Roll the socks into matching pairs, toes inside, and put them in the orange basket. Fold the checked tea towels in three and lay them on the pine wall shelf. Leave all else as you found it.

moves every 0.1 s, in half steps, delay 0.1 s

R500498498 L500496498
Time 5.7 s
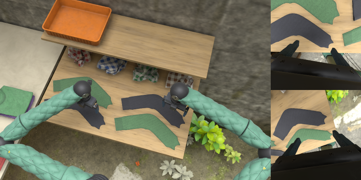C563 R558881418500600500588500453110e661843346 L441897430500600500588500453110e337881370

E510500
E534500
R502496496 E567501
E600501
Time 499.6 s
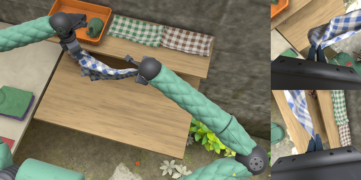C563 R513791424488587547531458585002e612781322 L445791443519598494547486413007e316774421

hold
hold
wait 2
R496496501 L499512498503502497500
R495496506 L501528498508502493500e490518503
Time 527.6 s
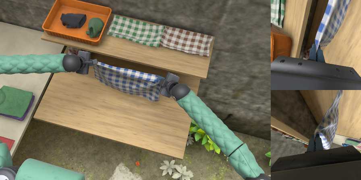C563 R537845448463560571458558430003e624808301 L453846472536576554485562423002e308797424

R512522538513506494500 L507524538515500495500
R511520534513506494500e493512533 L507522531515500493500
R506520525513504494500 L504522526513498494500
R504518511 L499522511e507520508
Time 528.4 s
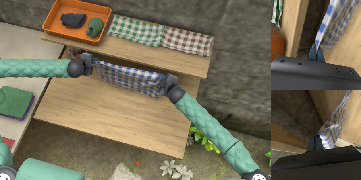C563 R539855457469551580458568440003e624814306 L455856481538566565489573432002e310805426

R490522467494498500500 L486524469494500502500
R489526466492498500500 L486528467492500500500
R489530464490496501500 L487530464488502502500
R488532460488496502500e498498501 L485534458487502504500
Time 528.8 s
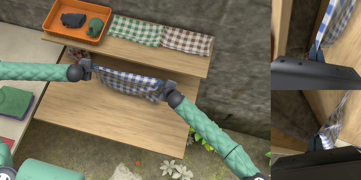C563 R538861450468554578458565437003e625816302 L453862475538569562488570429002e308807425

R487534458488496502500e499496498 L484536455487502504500
R486534454488496502500 L483536453487502504500
R485536452487496500500 L483538451487502504500e494512500
R485538450485496500500 L482540449485502505500e494512500
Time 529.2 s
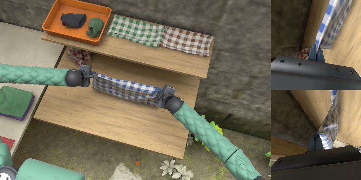C563 R535868442465560572458559431003e626816299 L451869466536575555485563424002e306809425

R485540450485496500500 L482542449486502502500e498512499
R485542452490496501500 L481544451489502504500
R485542450492498500500 L480544450492502502500
R484544448494498500500 L482544447492502502500
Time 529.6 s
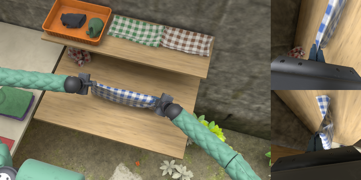C563 R532877432462565566459552425003e626818295 L448878457534581548482555419002e305811424

R486548446494498500500 L481548445492500500500
R484550446494498500500e503512489 L481550445492500500500
R484548446494498500500 L481550445494502502500
R484546448494498500500 L482548447494502502500
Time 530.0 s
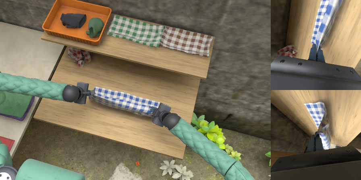C563 R529887421460567562460548422003e627822290 L445888446534583544482551416002e303816423

R486548448 L482548447492500500500
R485544450496498499500 L480546450494500500500e495526497
R486540454496498499500 L481542451494502502500e498522499
R487538456 L483540453e498522501
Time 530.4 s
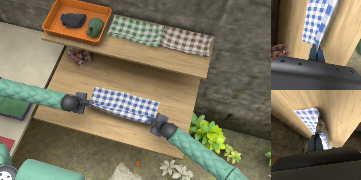C563 R527896412459569560460546421003e627825285 L442897437533585541481548415002e301821423

R487538456 L485538457
R487536458e500512494 L485536457
R487534458 L485536457
R490534459 L485534458
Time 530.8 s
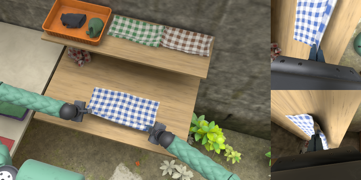C563 R523905402458569559461544420003e628829281 L439906427532586539480547414002e301826422

R490534459 L485536457
R488532462 L486534460
R489532464e497526490 L486534460
R489530466e498530486 L486530462
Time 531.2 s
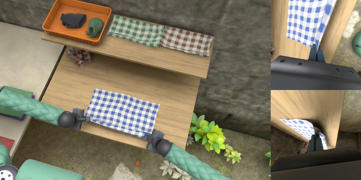C563 R521913394458569559461544420003e628832277 L437913419532586539480547414002e300832422

R489528466e498528486 L487528464
R492520473499500498500e498522492 L489524470
R494514481 L491516478
R496508489 L493508485
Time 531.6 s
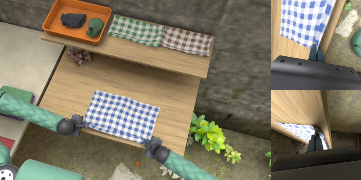C563 R519918388458570559461544419003e627837273 L435919412533586539480547414002e300837421

hold
hold
hold
L497498497499500498510
L497498497499500498505
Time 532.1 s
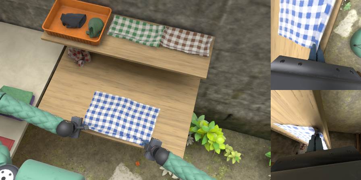C563 R519920386458570558461544419003e627838272 L434921411532586539480547414002e300838421

L497498497500500500510
R498496499499500498500
L499498498498500501510
L497496497494502502500
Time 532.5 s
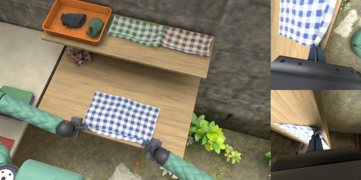C563 R519920386459570558461544419002e627838272 L434921411533586539480547414005e300838421

L493492498490504503500
L487482498487504504500
L482472497483504505500
L480464498480504508500e488452495
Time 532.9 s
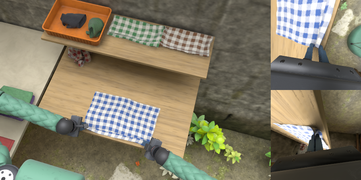C563 R519920386459570558461544419002e627838272 L434920411532588534478542412019e298835420

L483462499480506508506e491448497
L494462500486512508500
L507466504495518510506
L529468512500524513500
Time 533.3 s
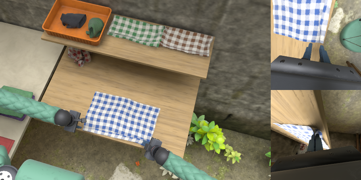C563 R519919386459570558461544419002e627838272 L430913411528594521472529408025e296825419

L548466519502528514504
L565464526502530514500
R499498498 L576466531504530513503e600458553
L583470533504528511500e609458550
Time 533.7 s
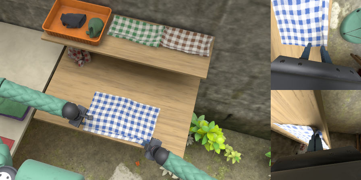C563 R519920386459570558461544419002e627838272 L438906414522596516454525415032e309818427

L590472533504528511504
L585480531504528511500
L582488527504528511500
L581492526503530511500
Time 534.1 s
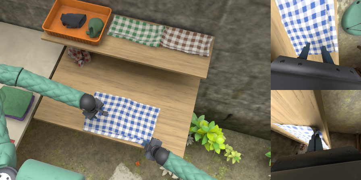C563 R519920386459570558461544419002e627838272 L458900422516598514433521429039e331810436

L580496524505532509500e599488524
L582500521504532507500e598494520
L584502521502532508500e600500518
L586502520502532508500e596504514
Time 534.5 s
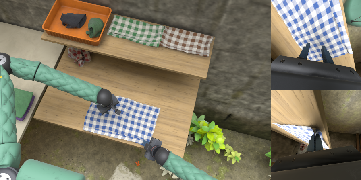C563 R519920386459570558461544419002e627838272 L476900428511599513417516447039e351806442

L588504521504532505500e603510510
L589506519504532505500e602512506
L589506519504532507500e599510503
L584508516502532508500e598514499
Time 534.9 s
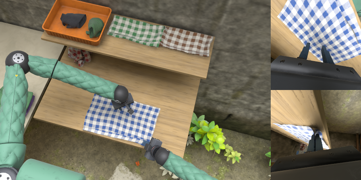C563 R519920386459570558461544419002e627838272 L495901432509599512406512468039e372806444

L582508515502532508500
L579508513504532507500
L572510511504530505500
L567510509502530506500
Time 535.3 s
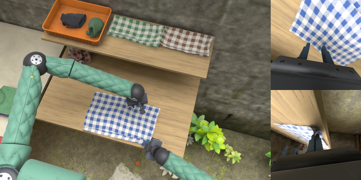C563 R519920386459570558461544419002e627838272 L513904436505599512401506491039e390808443

L560512505502528506500e578522489
L557512503501522504500e569518487
L553514503501516502500
L547520502498514501500
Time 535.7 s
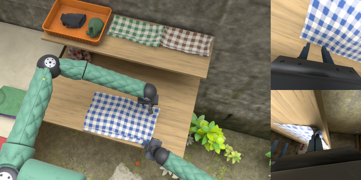C563 R519919386459570558461544419002e627838272 L527907437503599512401502511039e405811441

L546520501498516501500
L542524500499516502500
L539524498501514502500
L530520497500512500500e542526487
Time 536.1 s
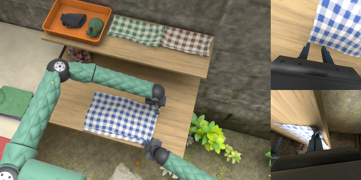C563 R519920386459570558461544419002e627838272 L537912438503599510402500522039e415817439

L518514499500508500500
L508504498500504500500
hold
hold
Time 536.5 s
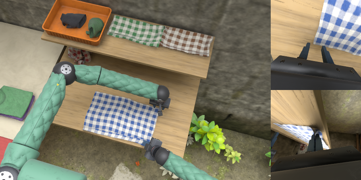C563 R519920386459570558461544419002e627838273 L542916438502600509404500528039e420820438

hold
hold
L496496501
hold
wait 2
